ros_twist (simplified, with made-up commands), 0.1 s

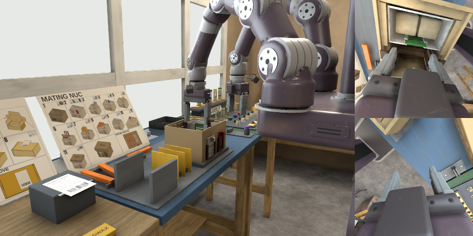R 370 -235 156, 0 0 -100, 90 -43 0, 70. L 445 -30 142, 0 0 -100, -100 -8 0, 78. Base. Camera -121 855 379, 58 -78 -21, -80 -60 -1

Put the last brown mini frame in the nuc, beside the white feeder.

right_twist: {linear: {x: 0.000, y: 0.000, z: 0.000}, angular: {x: 0.00, y: 0.00, z: 0.00}}
right_gripper: {position: 0.070}
left_twist: {linear: {x: -0.002, y: 0.004, z: -0.030}, angular: {x: 0.00, y: 0.00, z: 0.00}}
left_gripper: {position: 0.086}
cmd_vel: {linear: {x: 0.000, y: 0.000}, angular: {z: 0.00}}
